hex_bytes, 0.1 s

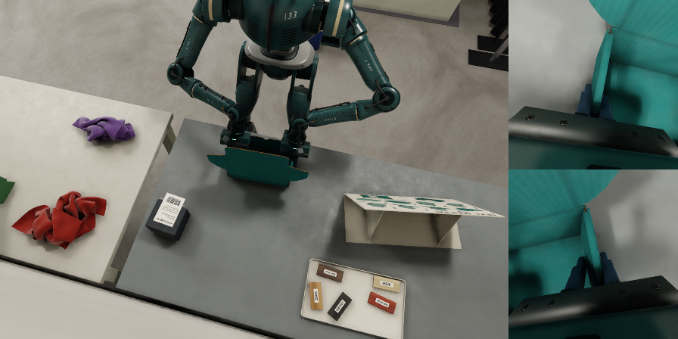R -99 1251 628, -11 87 -49, -98 -2 20, 27. L 130 1259 591, -11 87 -49, -98 -1 20, 9. Base. Camera 1289, -1 91 42, 100 1 0

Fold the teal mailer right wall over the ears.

80480D7F8829803810D7D800800800800800800FFF800800800
